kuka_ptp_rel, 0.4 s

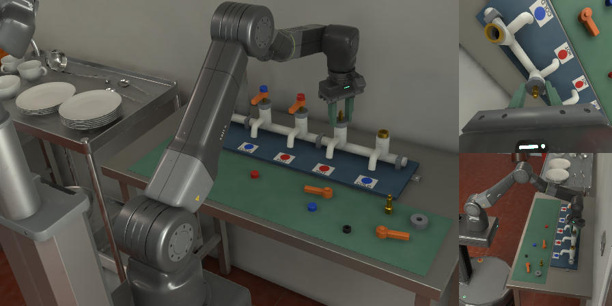R joints 0 58 48 0 74 121, 733 -61 110, 0 0 -100, -86 50 0, 38. Torso joints 452. Base. Camera -482 -611 894, 66 51 -55, 56 -82 -9

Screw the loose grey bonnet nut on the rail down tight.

PTP_REL {A1 -0.01, A2 -0.14, A3 0.19, A4 0.04, A5 -0.21, A6 -12.80}
GRIP(28.8)
